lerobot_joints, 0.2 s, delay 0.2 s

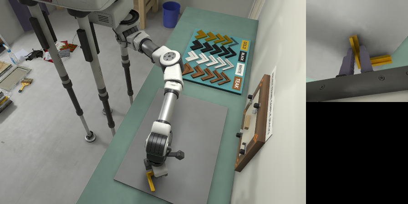R joints 27 101 102 59 75 85 -124, 609 -548 35, 1 0 -100, 63 -78 0, 13. Torso joints 599. Base. Camera 713 -858 896, -22 58 -79, 93 36 0
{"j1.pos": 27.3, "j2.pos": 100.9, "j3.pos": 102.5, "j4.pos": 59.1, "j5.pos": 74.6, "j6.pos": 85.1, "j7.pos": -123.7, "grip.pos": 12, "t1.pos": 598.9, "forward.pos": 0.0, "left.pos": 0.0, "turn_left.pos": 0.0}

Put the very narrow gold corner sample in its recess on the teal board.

{"j1.pos": 16.1, "j2.pos": 104.9, "j3.pos": 99.4, "j4.pos": 72.9, "j5.pos": 73.3, "j6.pos": 85.9, "j7.pos": -116.6, "grip.pos": 6, "t1.pos": 598.9, "forward.pos": 0.0, "left.pos": -0.1, "turn_left.pos": 0.0}
